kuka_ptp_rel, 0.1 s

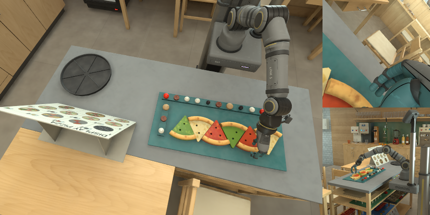R joints -14 46 0 70 -15 29 22, 655 142 51, 0 0 -100, 100 5 0, 27, tips 13 19 104, 18 58 105, 4 60 105. Torso joints 464. Base. Camera 880 -195 763, -40 -11 -91, -24 97 -1

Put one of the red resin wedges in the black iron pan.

PTP_REL {A1 -0.14, A2 0.39, A3 -0.20, A4 0.24, A5 -0.08, A6 -0.63, A7 0.23}
GRIP(21.1)
SET_thumb({thumb_x 0.1, thumb_y 1.0, thumb_z 0.0})
SET_index({index_x 0.0, index_y -1.9, index_z 0.0})
SET_middle({middle_x 0.0, middle_y -1.5, middle_z 0.0})
